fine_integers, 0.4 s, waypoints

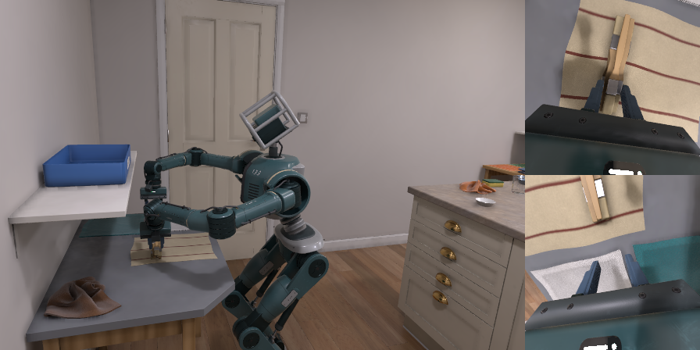R 513 -186 853, 2 10 -99, 100 -4 1, 45. L 516 30 802, -3 -47 -88, -100 5 0, 32. Base. Camera 565 1397 1426, -32 -92 -24, -95 32 4
51331,-18591,85321,-22231,-21288,-1234,4478,51566,3011,80172,18982,-19868,4688,3169,0,0,0

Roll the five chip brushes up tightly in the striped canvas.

53570,-15128,84321,-22231,-21298,-1252,3878,53470,3946,81172,19596,-20479,3767,3468,45,-47,0
